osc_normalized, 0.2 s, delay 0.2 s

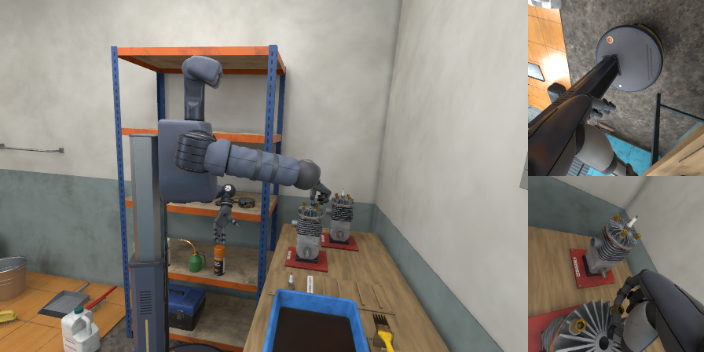R 603 116 254, 0 0 -100, 91 41 0, 1, tips 15 35 106, 19 58 108, 7 44 64, -10 41 57, -21 41 52. L 199 150 119, 26 -88 -40, 57 -20 80, 96, tips 15 12 123, 21 -106 124, 4 -106 125, -13 -107 122, -28 -104 102. Base. Camera 116 -969 602, 20 96 -18, 98 -19 5

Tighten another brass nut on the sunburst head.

[-0.004, 0.001, 0.001, 0.008, -0.009, -0.271, 1.00, 0.000, 0.000, 0.000, 0.000, 0.000, 0.000, 0.000, 0.005, -0.006, -0.006, 0.011, -0.003, -0.002, 0.006, -0.006, 0.000, 0.000, 0.000, 0.000, 0.000, 0.000, -1.00, 0.000, 0.000, 0.000, 0.000, 0.000, 0.000, 0.000, 0.000, 0.000, 0.000, 0.000, 0.000, 0.000, 0.000, 0.000, 0.000, 0.000, 0.001]
